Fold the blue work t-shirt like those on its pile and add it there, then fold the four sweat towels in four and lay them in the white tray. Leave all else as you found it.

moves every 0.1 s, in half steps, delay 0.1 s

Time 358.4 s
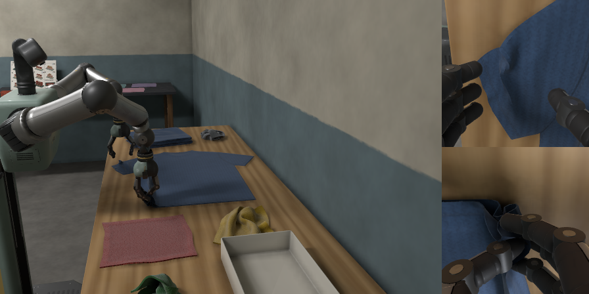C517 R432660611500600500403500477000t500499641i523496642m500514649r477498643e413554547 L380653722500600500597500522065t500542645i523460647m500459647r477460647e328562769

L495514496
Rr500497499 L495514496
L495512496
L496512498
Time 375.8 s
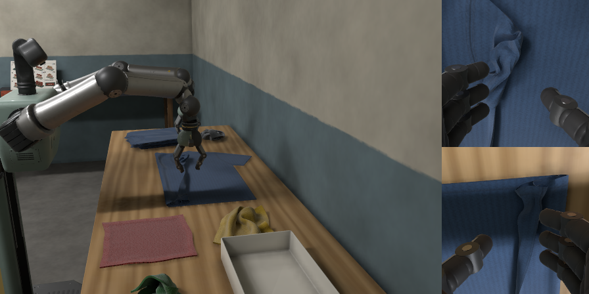C517 R471631620499600500403499477048t500467645i523533647m500532647r477533647e414546574 L458630740499600500597501523052t500536645i523465647m500465647r477465647e384555721

R499494498
Ri500501500r500501500
hold
hold
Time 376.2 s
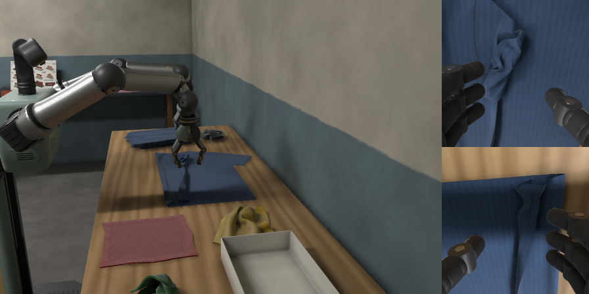C517 R471628620500600500403500477059t500460645i523538647m500538647r477538647e413544574 L457627739500600500597500522058t500539645i523463647m500463647r477462647e383552721

hold
R497500499
L496500500
hold
hold
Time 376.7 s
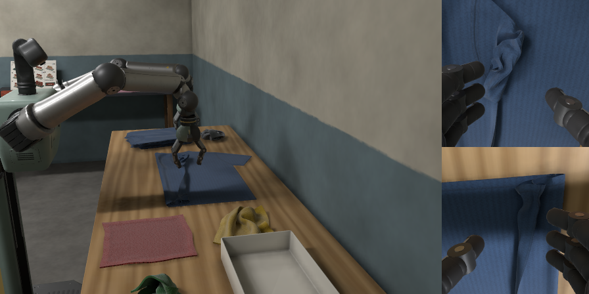C517 R471628620500600500403500477060t500460645i523538647m500538647r477538647e413544574 L457627739500600500597500523059t500539645i523463647m500463647r477462647e383552721

hold
L496500498
R496500498 L494500499 B501500500
R493500500 L492500498 B502501499
R493500500 L489500498500498500500 B503501499
